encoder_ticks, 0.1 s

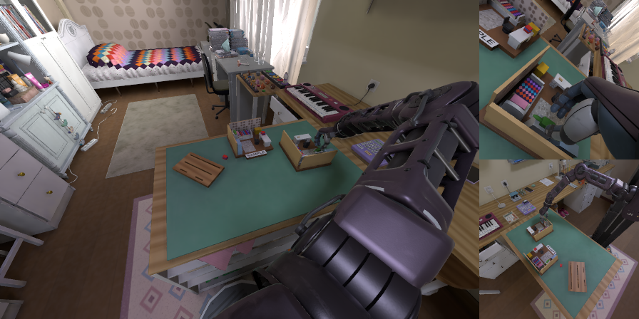R joints -1 107 -53 69 -13 21 133, 315 -664 133, -3 2 -100, 90 -44 -3, 17, tips 13 24 105, 20 55 105, 6 54 105, -9 34 54, -18 33 49. Torso joints 666. Base. Head -38 46. Camera 113 -54 603, 55 -43 -72, -62 -79 0
2032,3270,1449,2837,1900,2288,3564,17,13,24,105,20,55,105,6,54,105,-9,34,54,-18,33,49,666,0,0,2048,1615,2572

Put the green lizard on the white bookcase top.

2037,3271,1443,2841,1903,2285,3562,18,12,24,105,20,55,105,6,55,105,-9,33,55,-17,33,49,666,0,0,2048,1615,2572
